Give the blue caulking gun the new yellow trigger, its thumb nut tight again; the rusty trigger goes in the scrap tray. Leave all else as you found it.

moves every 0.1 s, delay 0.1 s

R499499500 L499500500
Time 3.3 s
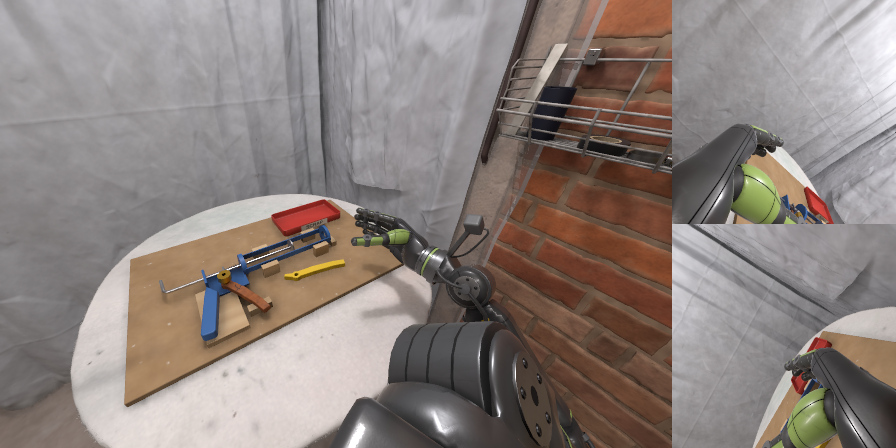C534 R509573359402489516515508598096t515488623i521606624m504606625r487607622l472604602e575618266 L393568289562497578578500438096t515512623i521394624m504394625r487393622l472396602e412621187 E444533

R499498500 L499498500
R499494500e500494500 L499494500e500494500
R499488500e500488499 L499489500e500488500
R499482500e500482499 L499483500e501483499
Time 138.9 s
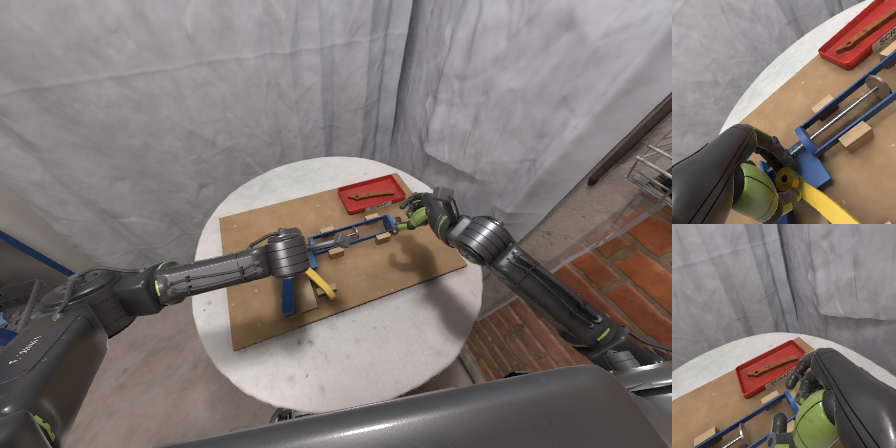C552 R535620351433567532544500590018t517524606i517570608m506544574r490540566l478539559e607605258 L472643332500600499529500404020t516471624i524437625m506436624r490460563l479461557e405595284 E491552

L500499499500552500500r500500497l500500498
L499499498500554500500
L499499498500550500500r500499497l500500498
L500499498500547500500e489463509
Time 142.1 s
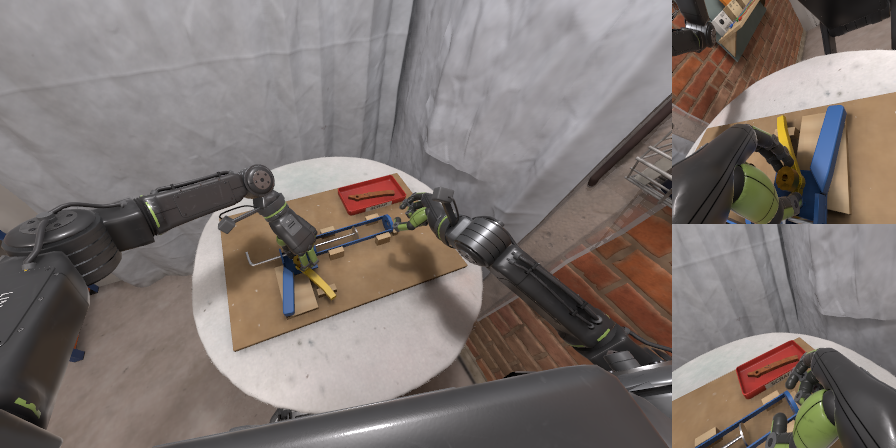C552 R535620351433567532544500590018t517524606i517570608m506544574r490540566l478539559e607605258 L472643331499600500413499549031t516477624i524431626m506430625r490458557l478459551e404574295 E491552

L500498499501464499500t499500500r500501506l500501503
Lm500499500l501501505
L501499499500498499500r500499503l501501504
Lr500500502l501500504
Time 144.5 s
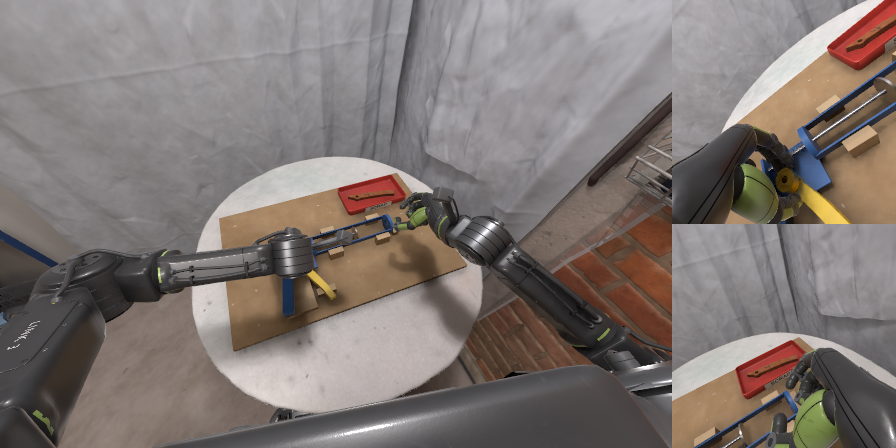C552 R535620351433567532544500590018t517524606i517570608m506544574r490540566l478539559e607605258 L472643332500600500536500407032t515477624i524430626m506429625r490460566l479461560e407590289 E491552

Lt500489500i500513500m500511500
hold
Lt500489500i499507499m500511500
L499500499t501493498i499505498m500503498
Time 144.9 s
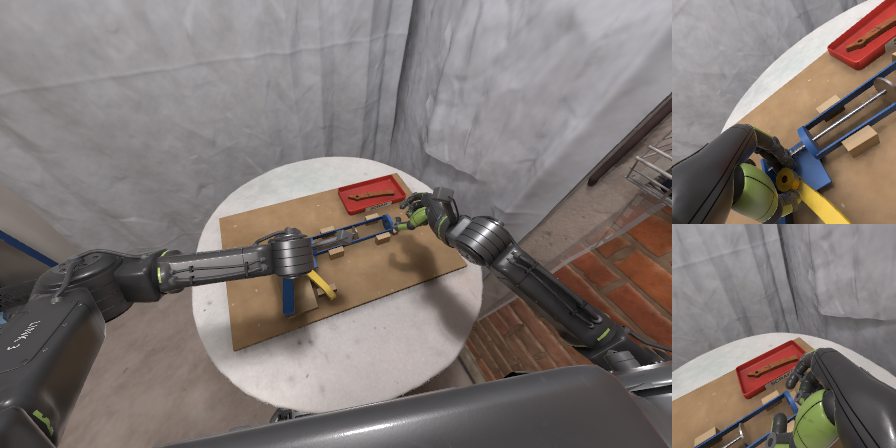C552 R535620351433567532544500590018t517524606i517570608m506544574r490540566l478539559e607605258 L473643332500600500536500407022t515473625i525437626m507435626r490460566l479461560e407590289 E491552

L499500499t502480493i498510496m499508495r500500497l500500498
Lt504468487i497516494m499514492
L499499499500505500500t504466485i497517493m499516492r500500497l501500497
L499499499500512500500t504466486i496518494m499517493r500500497l501500497
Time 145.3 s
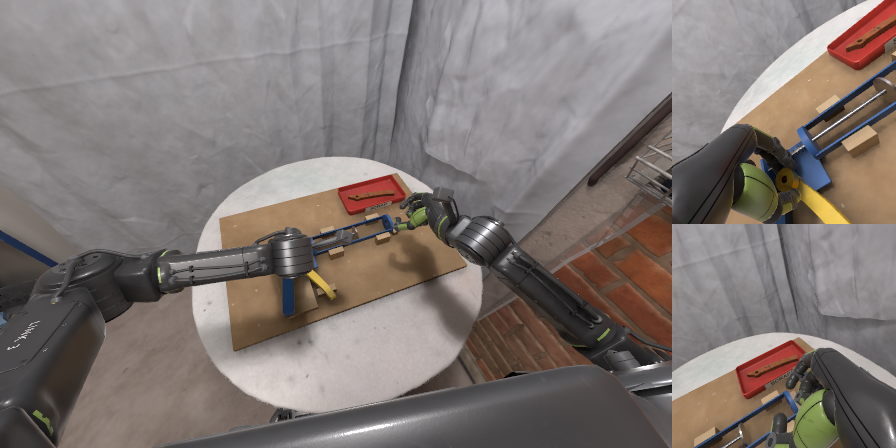C552 R535620351433567532544500590018t517524606i517570608m506544574r490540566l478539559e607605258 L473643332500600500536500407020t515472625i525438626m506436625r490460565l479461559e407590289 E491552

L498499499500522500500t503467486r500500497
L498499499501530500500r500500497l500500498e475483493
L499499499501533500500r500500497l500500498
L499499499500531500500
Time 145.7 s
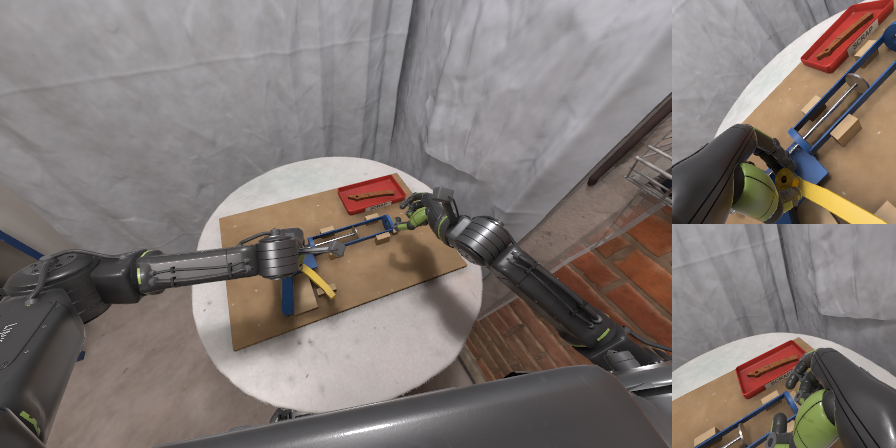C552 R535620351433567532544500590018t517524606i517570608m506544574r490540566l478539559e607605258 L473643332500600500507500400018t517471624i524438626m505437625r490460561l479461555e400586287 E491552

L499499499500527500500t501467486i497518493r500499497l500499498
L499499499500522500500
L499499499500519500500e490486498
L499499499500518500500t500467486r499499499l500499498
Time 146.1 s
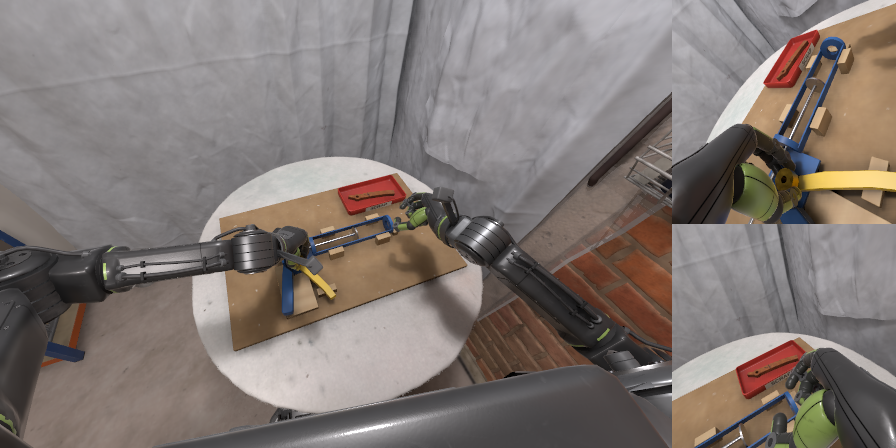C552 R535620352433567532544500590018t517524606i517570608m506544574r490540566l478539559e607605258 L473643332500600500467500406018t516471624i523438626m505437625r491459558l479460553e393580284 E491552

L499499499500519500500
L499499499500519500500
L499499499500519500500r500499499l500499499
L499499499500518500500
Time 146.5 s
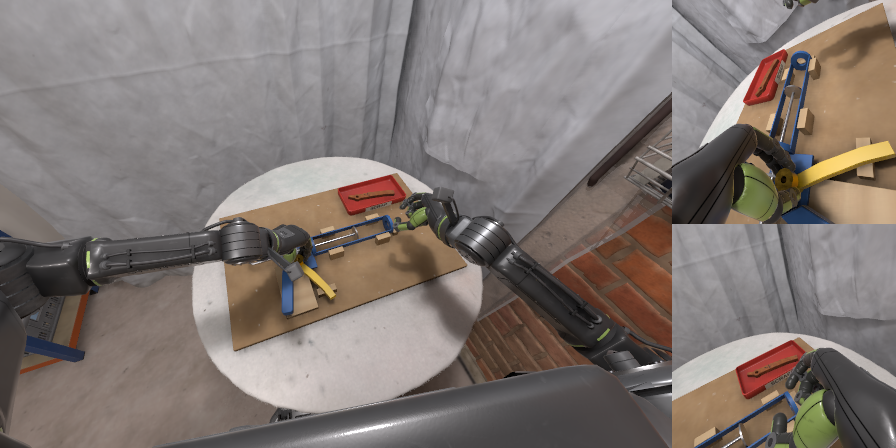C552 R535620351433567532544500590018t517524606i517570608m506544574r490540566l478539559e607605258 L473643331500600500445499417018t516471624i523439626m505437625r490459557l478459551e390574284 E491552

L500499499500519500500
L500499498500519500500e501479507
L499499498500519500500t499467486r500499500
L499499499500519500500
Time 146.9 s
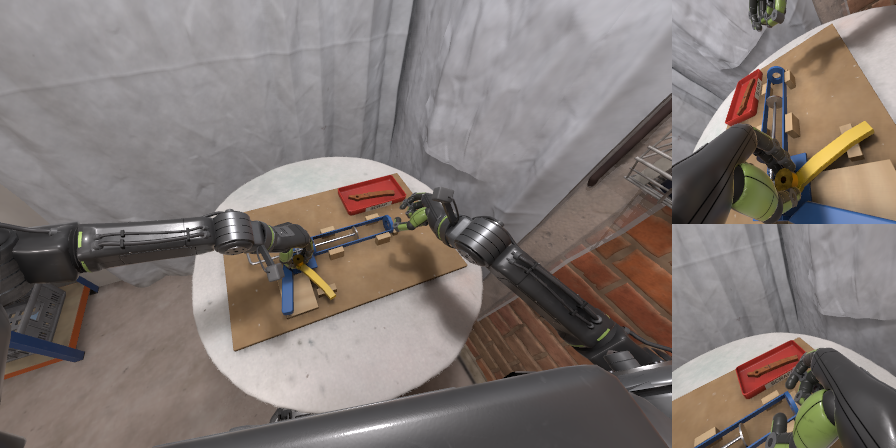C552 R535620351433567532544500590018t517524606i517570608m506544574r490540566l478539559e607605258 L473643331500600500422500438018t516471624i523439626m505437625r490458556l478458551e389567286 E491552

L499499499500519500500
L499499499500518500500
L500499499500516500500
L500499499501511500500
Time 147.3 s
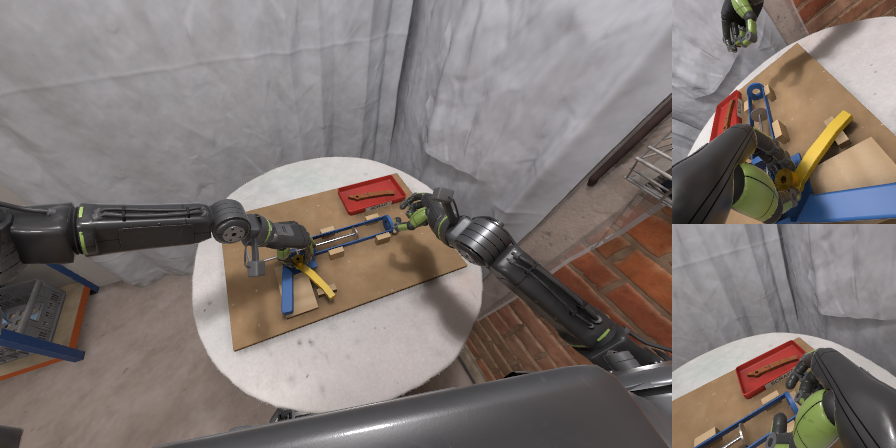C552 R535620351433567532544500590018t517524606i517570608m506544574r490540566l478539559e607605258 L472643331500600499408500461018t516471624i523438626m504437625r490457556l478458551e391561289 E491552

L499499499500496500500t497468486
hold
hold
hold
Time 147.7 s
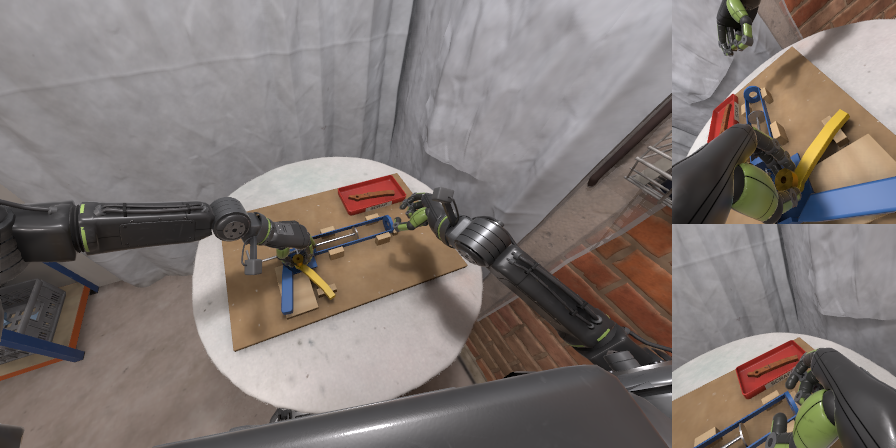C552 R535620351433567532544500590018t517524606i517570608m506544574r490540566l478539559e607605258 L472643331500600499408500462018t516471624i523439626m504437625r490457556l478458551e392561289 E491552

Lt496468486i498517493m501516492
Lt497480493i499511496m501510496
Lt499496499i500502499m500502499
Lt500502500i499498500m499499500
Lt500503500i499496500m499496500
Lt499507500i500491500m500492500r500501501l500501501
Lt499509500i500488500m501489500r500500503
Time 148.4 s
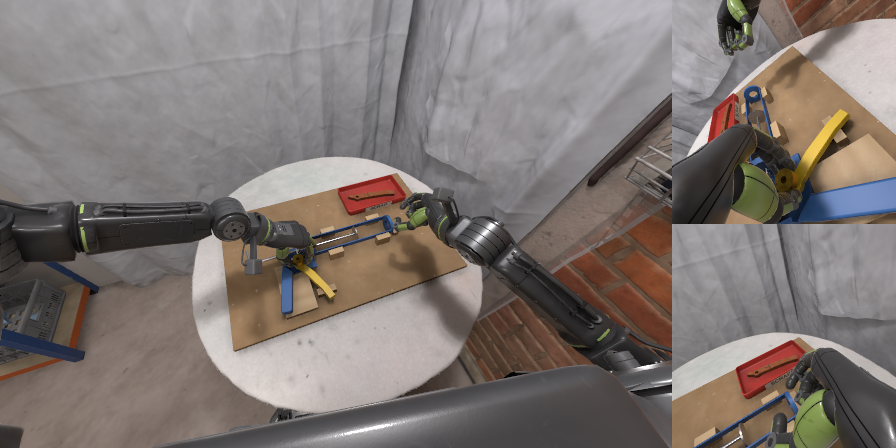C552 R535620351433567532544500590018t517524606i517570608m506544574r490540566l478539559e607605258 L472643331500600499408500462022t516473624i524437626m504435626r490457556l478458551e391561289 E491552

L500499499t499506500i500491500m502494500r500501504l501502505
Li500497500r500501503l501501504
Lt500499500r500502506l501501506
Ll500501504
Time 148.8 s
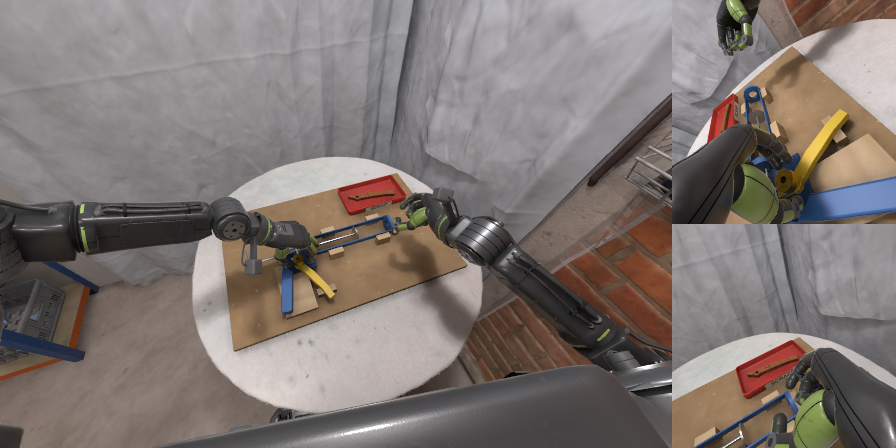C552 R535620351433567532544500590018t517524606i517570608m506544574r490540566l478539559e607605258 L472643331500600499407500462040t515480624i523426626m506426626r490458560l479460554e392561289 E491552

L500497499r500501505l500501504
L500492499m500501500r500500502l500500502
L498484498r500500502
L496475497r500500501
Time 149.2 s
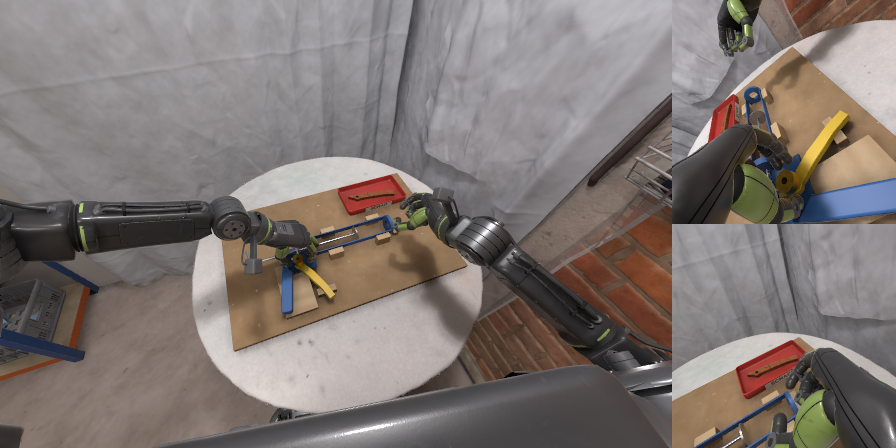C552 R535620351433567532544500590018t517524606i517570608m506544574r490540566l478539559e607605258 L472642331500600499407500462038t515479624i524427626m506426626r490460565l478461559e391560289 E491552

L491468496
L482465494500502500500
L474466491
L470469490500502500500
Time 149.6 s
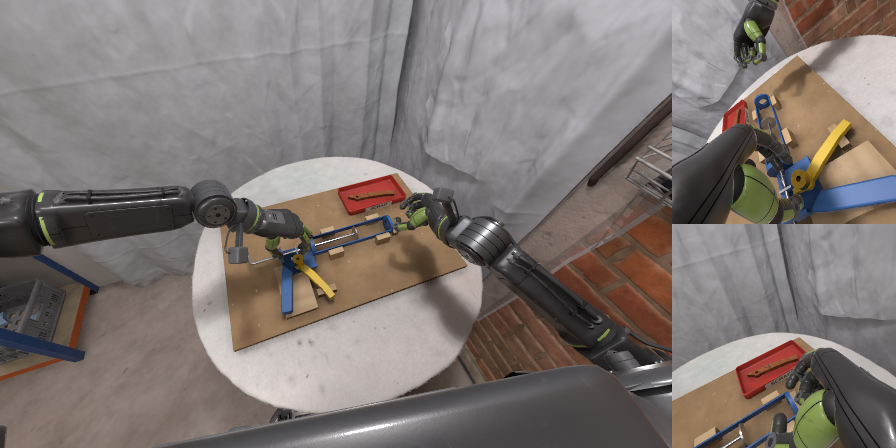C552 R535620351433567532544500590018t517524606i517570608m506544574r490540566l478539559e607605258 L469631330500600499407500462037t515479624i524427626m506427626r490460566l479461559e386555285 E491552

Re499500501 L469474489500503500500e479489474
L469479489500503500500e481492475
Re500500501 L472485490e484496477
L477490493500501500500e488498481
